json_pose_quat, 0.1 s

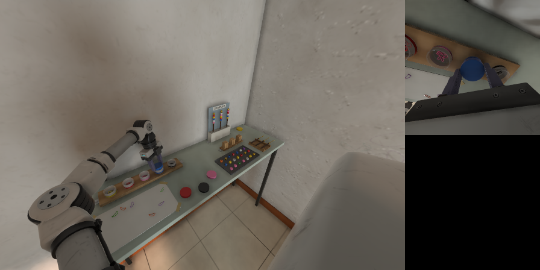R 809 -202 50, -11 -7 -99, 53 -85 0, 52. Base. Camera 241 -56 552, 67 -54 -51, -62 -78 0
{"arm": {"position": [0.809, -0.202, 0.050], "rotation": [0.020, 0.958, 0.278, -0.064], "gripper": 0.052}, "base": [0.000, 0.000, 0.000]}

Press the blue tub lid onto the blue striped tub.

{"arm": {"position": [0.807, -0.204, 0.047], "gripper": 0.042}}
